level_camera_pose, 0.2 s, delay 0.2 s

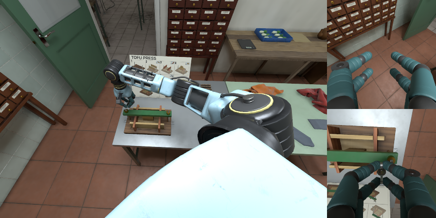R -197 557 424, 2 100 0, -100 2 0, 0, tips 19 -8 130, 19 8 131, -19 8 131, -19 -8 131. L -626 360 -51, -61 62 50, 64 0 77, 34, tips 19 25 131, 19 -25 131, -19 -25 131, -19 25 131. Base. Head -42 55. Camera 759, 0 82 57, 100 0 0
R451639356502600500400502500000t500500500i500500500m500500500r500500500 L344590237439562550564500577034t500500500i500500500m500500500r500500500 B500500500 E500500

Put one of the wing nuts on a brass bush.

R444646356501600500400501491000t500510495i500485492m500485492r500515492 L344590237439561550564500577034
